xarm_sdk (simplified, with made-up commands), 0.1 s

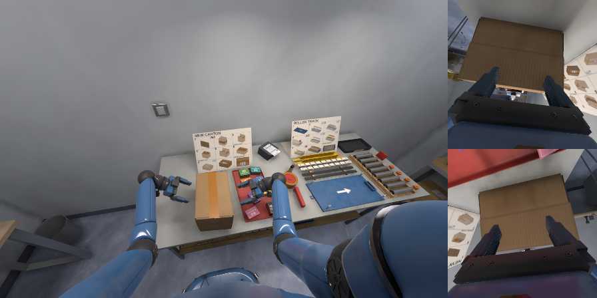R 492 -176 144, 7 81 -58, -100 9 1, 94. L 537 116 181, -9 -74 -66, 99 -12 0, 94. Base. Camera 111 -11 932, 69 -12 -72, -17 -99 0
right.set_servo_cartesian([491.7, -176.4, 144.4, 179.4, 54.8, -95.4])
right.set_gripper_position(847)
left.set_servo_cartesian([537.4, 115.9, 181.3, -180.0, 48.6, 83.1])
left.set_gripper_position(846)
base.move(0.0, 0.0, 0.0)

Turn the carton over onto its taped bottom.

right.set_servo_cartesian([493.6, -160.6, 143.9, 179.9, 55.2, -94.8])
left.set_servo_cartesian([520.0, 116.4, 151.3, -180.0, 53.7, 84.8])
base.move(-0.1, -0.1, 0.0)
